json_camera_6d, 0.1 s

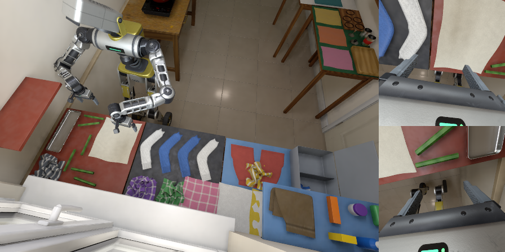R -689 -166 1264, -2 44 90, -98 -17 6, 102. L -388 10 1134, -2 44 90, -96 -25 10, 110. Base. Camera 1980, 2 -44 -90
{"right": {"position": [-0.689, -0.166, 1.264], "rotation": [-0.176, 0.884, -0.433, -0.984, -0.167, 0.059], "gripper": 0.102}, "left": {"position": [-0.388, 0.010, 1.134], "rotation": [-0.267, 0.865, -0.425, -0.964, -0.248, 0.100], "gripper": 0.110}, "base": [0.000, 0.000, 0.000]}

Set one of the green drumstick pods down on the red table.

{"right": {"position": [-0.685, -0.161, 1.270], "rotation": [-0.037, 0.899, -0.437, -0.999, -0.042, -0.002], "gripper": 0.096}, "left": {"position": [-0.388, 0.010, 1.134], "rotation": [-0.267, 0.865, -0.425, -0.964, -0.248, 0.100], "gripper": 0.110}, "base": [0.000, 0.000, 0.000]}
